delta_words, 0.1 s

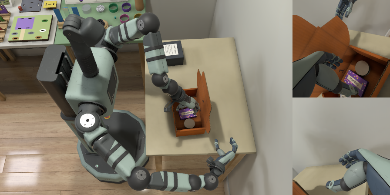R 279 1219 418, -6 21 98, 100 0 7, 55, tips 13 6 105, 17 73 105, 4 74 106, -10 74 102. L 123 1233 575, -8 100 1, -98 -8 16, 68, tips 12 1 105, 18 -80 105, 3 -80 105, -10 -80 102. Base. Camera 2155, -5 88 47, 100 5 0

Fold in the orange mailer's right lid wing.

R right 1 away 2 tipaway 0 open 1t500499499i500500500m500500500r500500500 L right 1 down 1 away 2 tipaway 0 open 1t500500500i500500500m500500500r500499500 B500500500
